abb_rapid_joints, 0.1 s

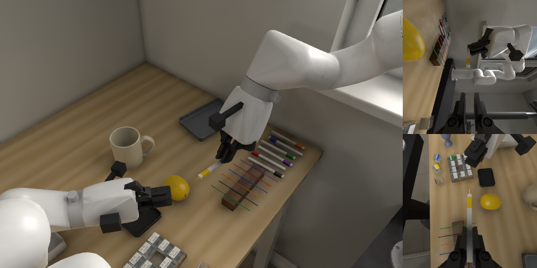R joints -15 0 31 126 38 50 -97, 494 -106 938, 0 50 -87, 100 0 0, 9. L joints 0 45 2 93 67 108 -51, 506 78 917, -51 -86 0, 0 0 100, 14. Camera 146 289 1511, 53 -48 -70, -66 -75 2
T_ROB_R: MoveAbsJ [-14.6,0.4,31.5,126.5,38.1,50.4,-97.5], vmax, fine, tool0;
T_ROB_R: g_MoveTo 8.6;
T_ROB_L: MoveAbsJ [0.2,44.9,1.8,93.0,67.0,108.3,-51.2], vmax, fine, tool0;
T_ROB_L: g_MoveTo 13.7;

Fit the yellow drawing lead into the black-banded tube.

T_ROB_R: g_MoveTo 0.0;
T_ROB_L: MoveAbsJ [2.5,45.5,3.4,92.9,69.1,105.0,-50.4], vmax, fine, tool0;
